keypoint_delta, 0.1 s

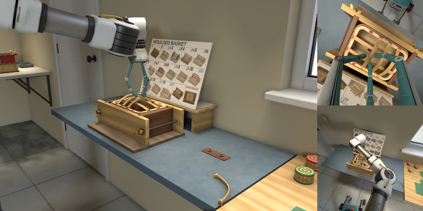R -79 306 1208, 3 100 -4, -65 5 76, 28, tips 0 -20 200, 18 10 200, -18 10 200. Base. Camera 483, 0 28 96, 100 0 0

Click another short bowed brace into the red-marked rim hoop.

R509499488491503511496499504t500500500i500500500m500500500 B500500500
